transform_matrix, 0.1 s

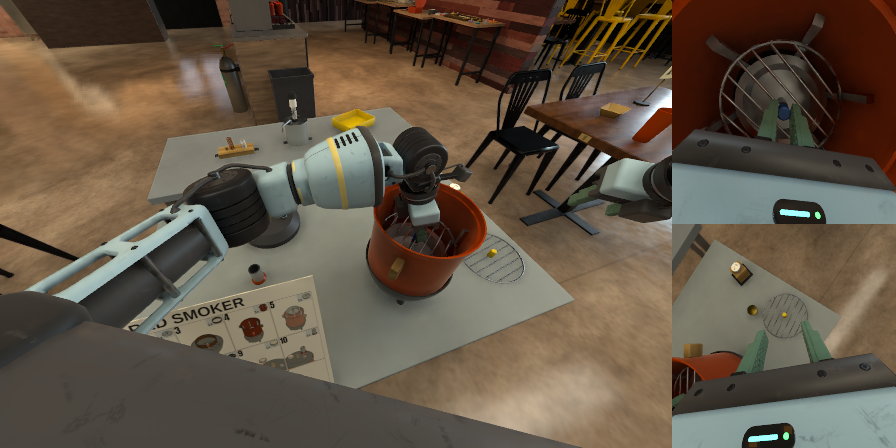R 571 -389 342, 56 -14 -82, -25 -97 0, 47. L 540 -106 225, 5 -28 -96, -98 -20 1, 17. Base. Head 12 49. Camera 181 16 629, 64 14 -75, 21 -98 0
right matrix: 0.791 -0.251 0.558 0.571 -0.207 -0.968 -0.142 -0.389 0.576 -0.003 -0.818 0.342; gripper: 0.047
left matrix: 0.194 -0.980 0.049 0.540 -0.940 -0.200 -0.277 -0.106 0.282 0.008 -0.960 0.225; gripper: 0.017
base: 0.000 0.000 0.000
head: 0.209 0.855

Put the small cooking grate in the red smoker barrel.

right matrix: 0.793 -0.242 0.559 0.581 -0.200 -0.970 -0.137 -0.389 0.576 -0.003 -0.818 0.320
left matrix: 0.197 -0.980 0.041 0.539 -0.939 -0.200 -0.278 -0.106 0.281 0.016 -0.960 0.221; gripper: 0.046
